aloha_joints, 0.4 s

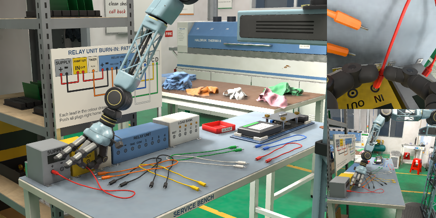R joints -8 86 25 80 -25 0 -72, 725 419 41, 17 44 -88, -29 88 38, 6, tips 0 -17 158, 30 125 157, 0 13 161, -30 119 162. Torso joints 848. Base. Camera -629 1091 571, 78 -59 -21, -61 -79 -1
[-0.148, 1.505, 0.428, 1.388, -0.444, 0.003, -1.258, 0.04, 0.000, -0.017, 0.158, 0.030, 0.125, 0.157, 0.000, 0.013, 0.161, -0.030, 0.119, 0.162, 0.848, 0.000, 0.000, 0.000]

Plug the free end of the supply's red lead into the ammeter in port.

[-0.149, 1.504, 0.428, 1.389, -0.443, 0.003, -1.258, 0.00, 0.000, -0.003, 0.149, 0.030, 0.117, 0.163, 0.000, -0.010, 0.146, -0.030, 0.117, 0.163, 0.848, 0.000, 0.000, 0.000]
